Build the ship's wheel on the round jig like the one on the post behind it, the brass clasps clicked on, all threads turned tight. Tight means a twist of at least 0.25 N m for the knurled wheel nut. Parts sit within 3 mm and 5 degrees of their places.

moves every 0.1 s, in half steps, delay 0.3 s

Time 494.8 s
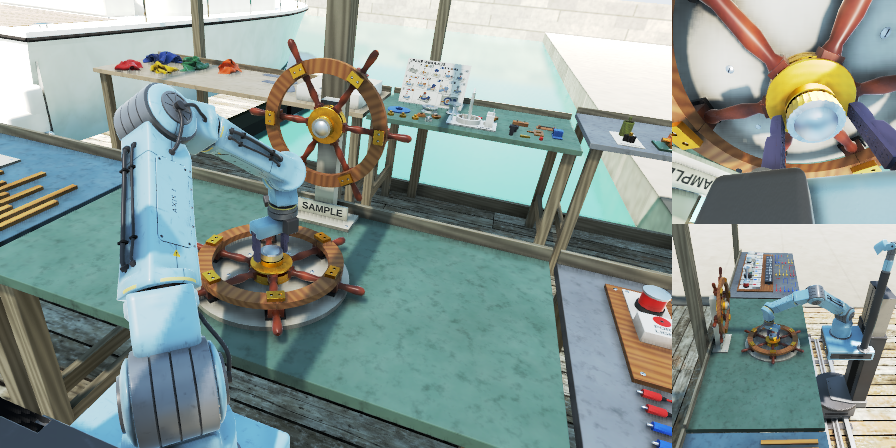C529 R477648480500600499431499428063e433556425

R472500500498392500500
R473500493498392500500
R474500489500392502500
R476500485500392502500e524478485
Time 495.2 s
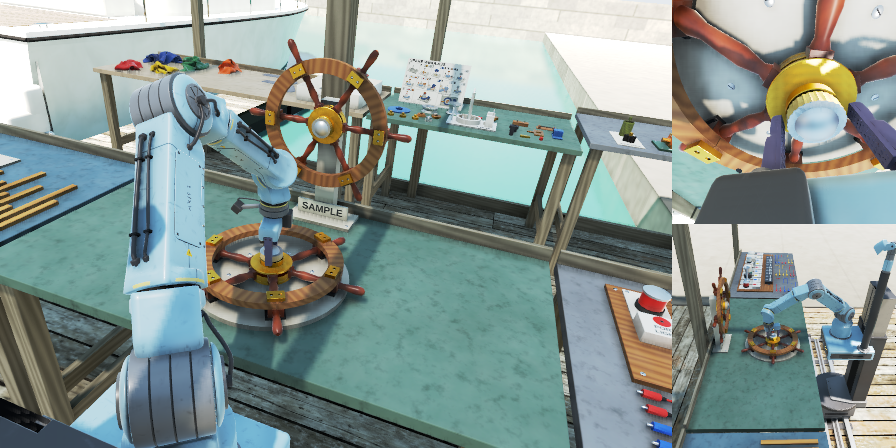C529 R471648482500600499506499400063e440551423

R481500480500392500500
R485502474500392500500
R491500473500392502500
R496500472498392502500
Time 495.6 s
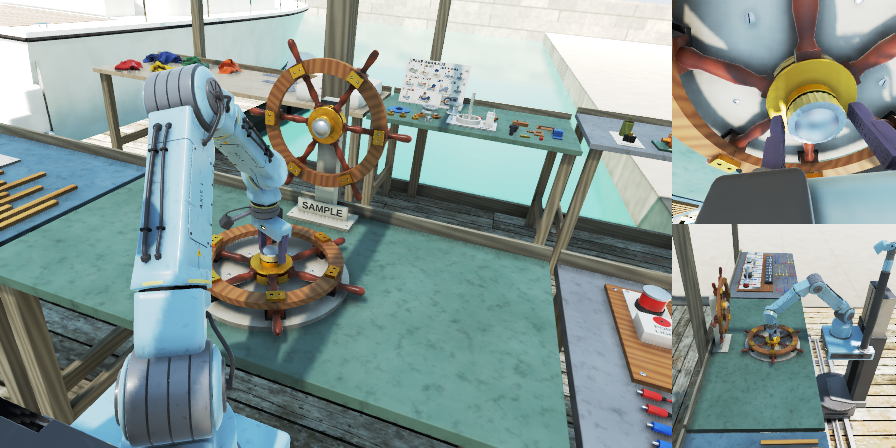C529 R466648479500600499577500436063e446546420

R500500472500390500500
R506498471500390500500
R513498474500392500500
R518500480500392502500
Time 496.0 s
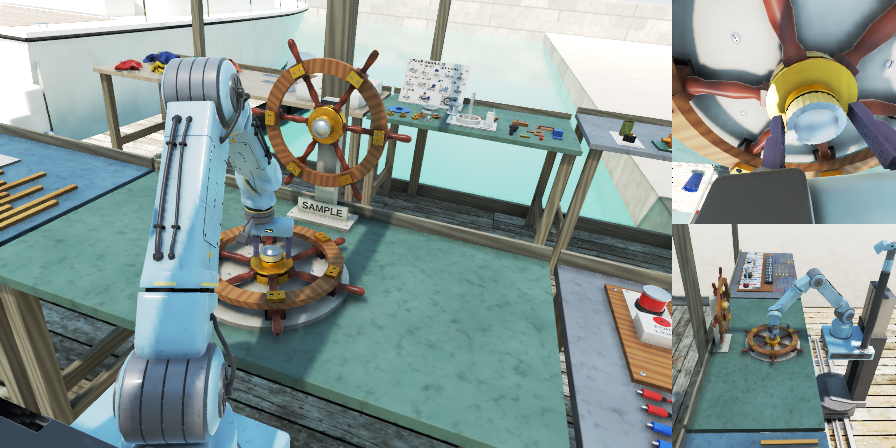C529 R464648474500600499599500513063e454541416

R522502481498392502500
R525500487500392502500
R527500493500394502500e545500490
R528500496500392502500
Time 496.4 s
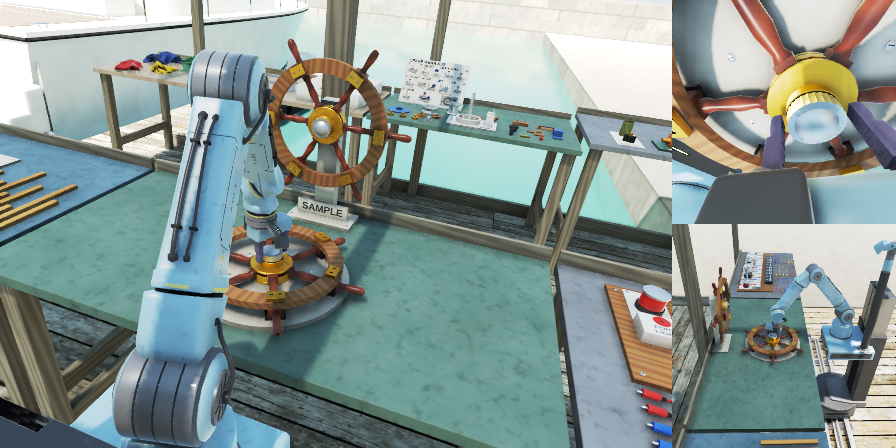C529 R467648468500600499557501582063e465538412

R525502505500392502500
R524500511500398502460
R515500508500438500460
R504500503500478500460
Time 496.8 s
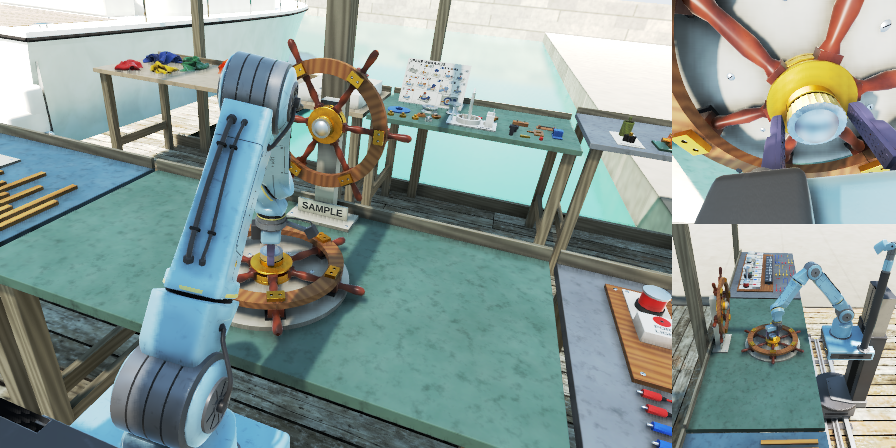C529 R473647467500600499479501598063e475538410

R498500500500498500460
R500500498500502500490
R502500498500502500490
R499500496500508500490
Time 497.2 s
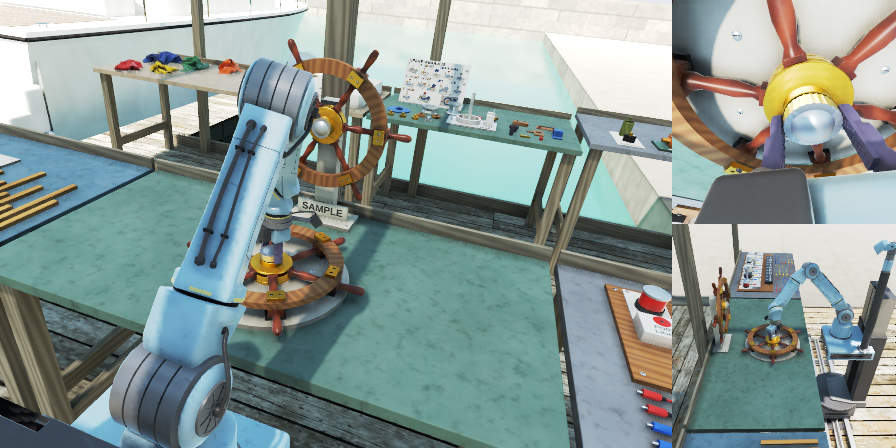C529 R476648469500600499443501582053e482540411

R491500493500546500500
R481500492500588498500
R475500495500610498500
R476500499500612498500
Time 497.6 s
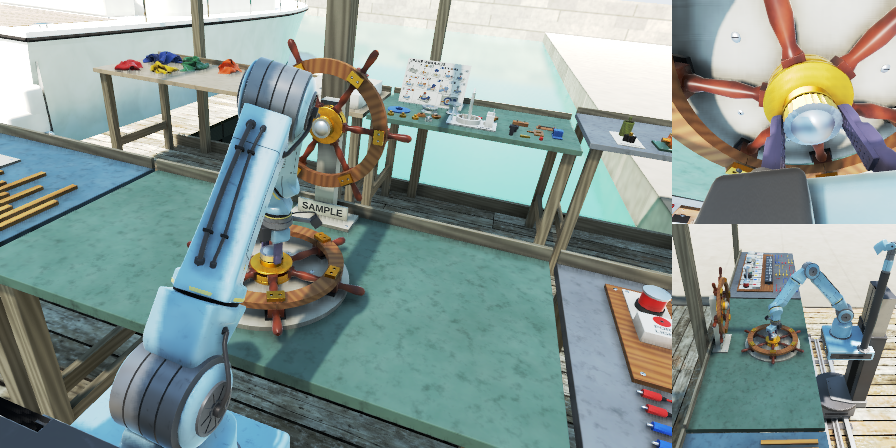C529 R475648469500600499448501586053e482540411

R476500505498610498500
R477500509498610498500
R481500512498608498500
R484500516500608500500e445508513
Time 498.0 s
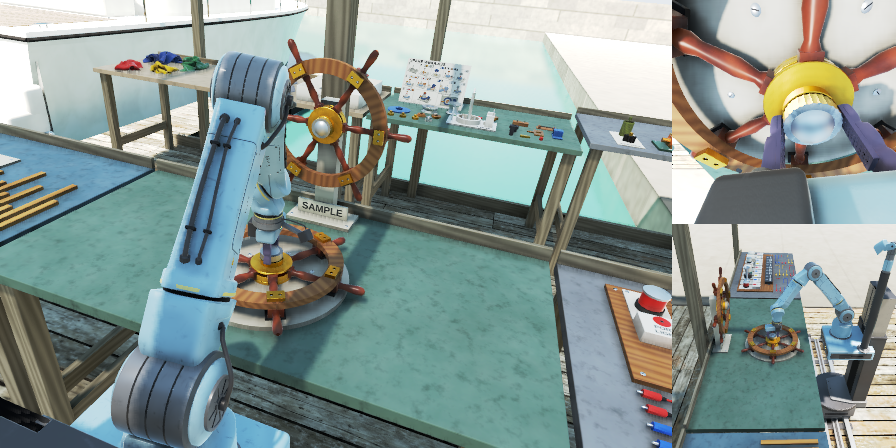C529 R470648468500600500525500597053e473538411

R488500520500608500500e447510515
R493500521500610498500
R497500523500608498500
R501500524500610498500
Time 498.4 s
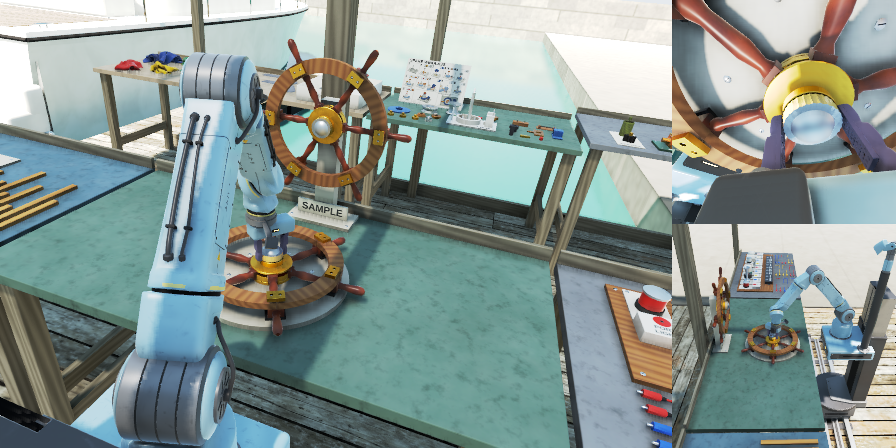C529 R466648472500600499588500547053e462539414

R507500523500610498500
R511500521500608498500
R516500518500610498500
R518500514498606498500
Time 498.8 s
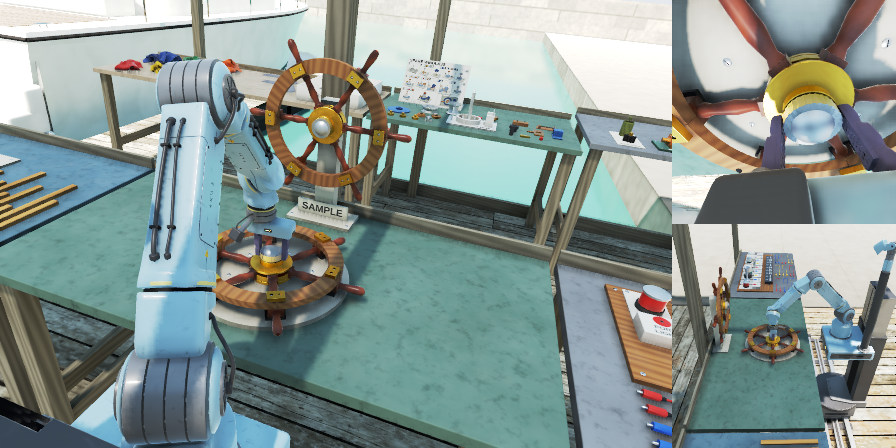C529 R466648477499600499595500468053e452543417

R521500509498608498500
R523498507498610498500
R524498501498608498500e462528515
R524498497498608498500
